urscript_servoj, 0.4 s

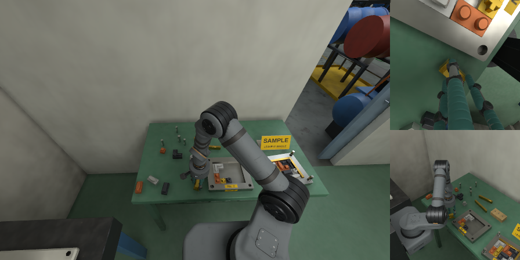R joints 37 -81 54 118 -3 10 62, 418 127 858, 0 0 -100, -36 -93 0, 45. Torso joints 861. Base. Camera 20 165 1696, 70 -3 -72, -4 -100 0
servoj([0.6465, -1.4093, 0.9433, 2.0512, -0.0460, 0.1717, 1.0861])
rq_move(165)
set_torso([0.861])
set_base([0.000, 0.000, 0.0000])

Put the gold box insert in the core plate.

rq_move(218)
